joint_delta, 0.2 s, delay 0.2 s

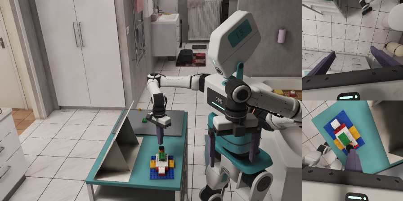R joints 90 42 -86 114 -88 94 54, 405 -157 128, 0 0 -100, 31 -95 0, 0. L joints 149 55 -123 76 -63 115 -92, 421 421 400, 0 0 -100, -94 34 0, 128. Torso joints 390. Base. Camera 971 1015 1016, -37 -82 -44, -90 43 -6

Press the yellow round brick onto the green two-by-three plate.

R499640518546511514407532 L500501500501500500501500 B500500500
